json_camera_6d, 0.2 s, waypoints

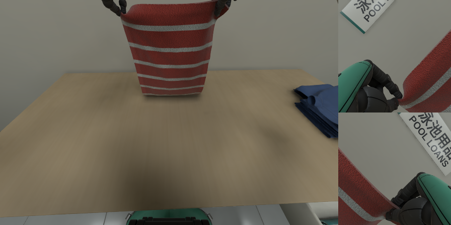R 124 -272 290, 10 3 99, -21 -98 5, 0, tips 14 39 126, 19 53 126, 4 52 127, -12 47 122, -27 49 109. L -127 -269 297, 0 3 100, -28 96 -3, 0, tips 8 -44 122, 19 -51 124, 7 -45 63, -10 -43 56, -22 -42 51. Base. Head 0 35. Camera 1196, 0 -66 -75
{"right": {"position": [0.124, -0.272, 0.290], "rotation": [-0.973, 0.211, 0.089, -0.208, -0.977, 0.051], "gripper": 0.000, "thumb": [0.014, 0.039, 0.126], "index": [0.019, 0.053, 0.126], "middle": [0.004, 0.052, 0.127], "ring": [-0.012, 0.047, 0.122], "little": [-0.027, 0.049, 0.109]}, "left": {"position": [-0.127, -0.269, 0.297], "rotation": [0.961, 0.276, -0.011, -0.276, 0.961, -0.028], "gripper": 0.000, "thumb": [0.008, -0.044, 0.122], "index": [0.019, -0.051, 0.124], "middle": [0.007, -0.045, 0.063], "ring": [-0.010, -0.043, 0.056], "little": [-0.022, -0.042, 0.051]}, "base": [0.000, 0.000, 0.000], "head": [0.000, 0.612]}

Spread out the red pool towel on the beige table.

{"right": {"position": [0.124, -0.245, 0.294], "rotation": [-0.973, 0.213, 0.088, -0.208, -0.976, 0.056], "gripper": 0.000, "thumb": [0.017, 0.064, 0.117], "index": [0.019, 0.037, 0.121], "middle": [0.005, 0.043, 0.123], "ring": [-0.012, 0.047, 0.122], "little": [-0.028, 0.049, 0.109]}, "left": {"position": [-0.127, -0.243, 0.301], "rotation": [0.961, 0.278, -0.006, -0.278, 0.960, -0.023], "gripper": 0.000, "thumb": [0.017, -0.060, 0.116], "index": [0.020, -0.035, 0.116], "middle": [0.007, -0.045, 0.063], "ring": [-0.010, -0.044, 0.055], "little": [-0.021, -0.042, 0.051]}, "base": [0.000, 0.001, 0.000], "head": [-0.006, 0.612]}
